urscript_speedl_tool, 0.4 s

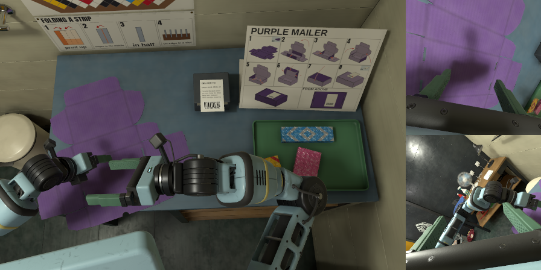R -218 730 130, -98 19 0, 13 67 73, 110. L -336 1024 233, 33 90 30, 86 -42 30, 84. Base. Camera 1945, -1 95 30, 100 1 0

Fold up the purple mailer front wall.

speedl(in_tool([-0.255, 0.046, 0.175, -0.29, -0.88, -0.70]), a=5) # right
rq_move(132) # right
speedl(in_tool([0.000, -0.001, 0.000, 0.00, 0.00, 0.00]), a=5) # left
rq_move(202) # left
set_base([0.000, 0.000, 0.000])
